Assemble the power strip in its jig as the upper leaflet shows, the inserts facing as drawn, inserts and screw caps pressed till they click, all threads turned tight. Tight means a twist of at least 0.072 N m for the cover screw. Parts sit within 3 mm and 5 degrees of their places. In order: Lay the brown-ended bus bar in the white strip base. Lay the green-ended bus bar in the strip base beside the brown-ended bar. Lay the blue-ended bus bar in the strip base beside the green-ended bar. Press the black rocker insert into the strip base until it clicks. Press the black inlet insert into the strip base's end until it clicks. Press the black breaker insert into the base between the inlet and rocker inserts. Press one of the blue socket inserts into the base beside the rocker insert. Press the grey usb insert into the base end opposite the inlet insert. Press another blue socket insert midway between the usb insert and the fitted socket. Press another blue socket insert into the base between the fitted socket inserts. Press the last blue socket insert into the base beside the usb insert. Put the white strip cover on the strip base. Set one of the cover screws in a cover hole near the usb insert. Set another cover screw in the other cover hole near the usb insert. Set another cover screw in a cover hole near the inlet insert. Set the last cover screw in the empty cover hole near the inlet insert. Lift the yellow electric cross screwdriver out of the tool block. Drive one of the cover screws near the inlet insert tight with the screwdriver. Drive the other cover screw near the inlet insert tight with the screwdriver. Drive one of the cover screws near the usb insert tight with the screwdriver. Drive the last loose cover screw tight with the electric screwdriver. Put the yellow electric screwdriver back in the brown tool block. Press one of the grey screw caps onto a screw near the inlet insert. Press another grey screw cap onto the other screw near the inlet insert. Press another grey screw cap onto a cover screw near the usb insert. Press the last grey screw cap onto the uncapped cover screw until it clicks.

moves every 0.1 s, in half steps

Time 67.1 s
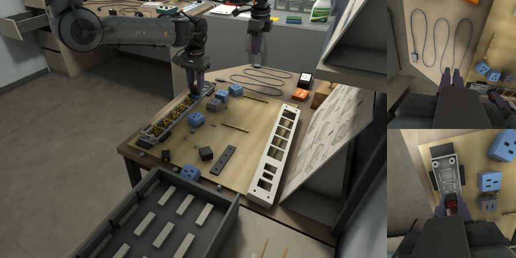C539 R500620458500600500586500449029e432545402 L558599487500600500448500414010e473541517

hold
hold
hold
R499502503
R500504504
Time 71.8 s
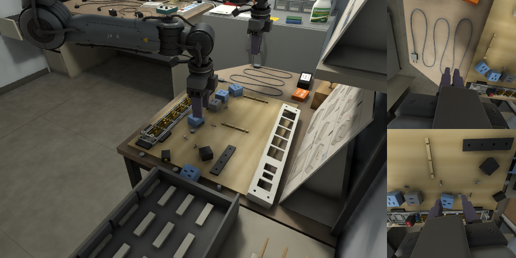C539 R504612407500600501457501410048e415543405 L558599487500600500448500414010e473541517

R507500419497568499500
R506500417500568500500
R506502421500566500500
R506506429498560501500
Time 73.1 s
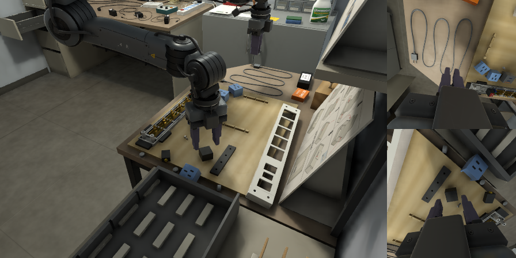C539 R506618379500600500405500470048e426544412 L558599487500600500448500414010e473541517

R501504497
R500510496
R501516495
R500520496
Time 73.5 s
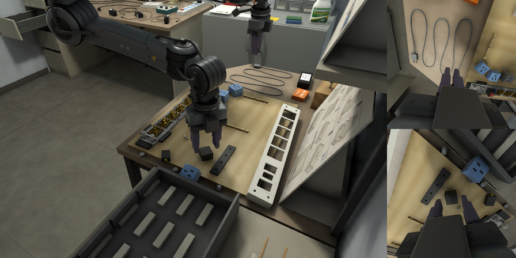C539 R506621378500600500405500470048e427544413 L558599487500600500448500414010e473541517

R502522499
R500524500
R500518500497500499500
R498512501
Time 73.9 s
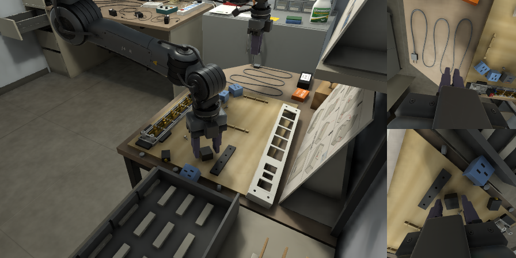C539 R506625378500600499405500470048e428544414 L558599487500600500448500414010e473541517

hold
hold
R500500500500500500460
R500500500500500500460
R500500500500500500460
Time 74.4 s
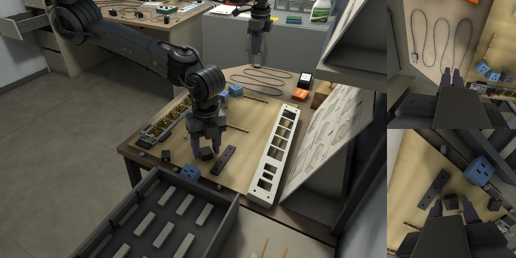C539 R506626378500600499405500470048e428544414 L558599487500600500448500414010e473541517

hold
R500500500500500500460
R500500500
hold
R500494500
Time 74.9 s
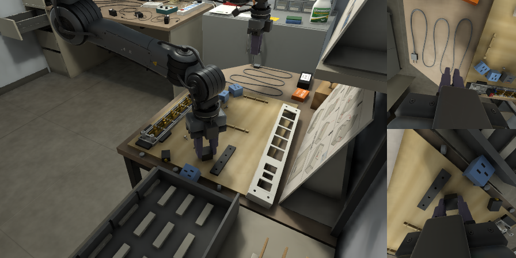C539 R506626378500600499405500470031e428544414 L558599487500600500448500414010e473541517

R500486500
R500480500500494500500
R501478502500486500500
R499486503503480501500
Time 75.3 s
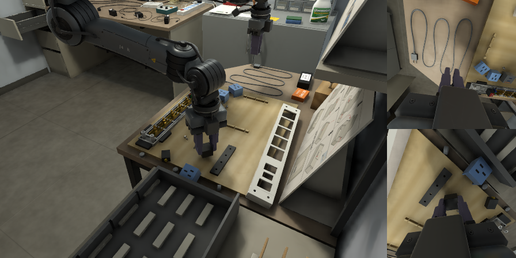C539 R506622378500600499406500465031e426544413 L558599487500600500448500414010e473541517

R500500504503476501500
R500514504500480500500
R501522502500488500500
R501520502500494500500
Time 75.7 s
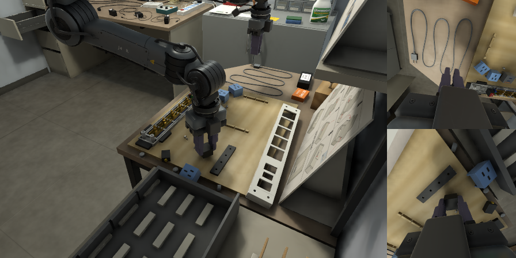C539 R506624379500600500412500452031e427544412 L558599487500600500448500414010e473541517

R501512502
hold
R499502498
hold
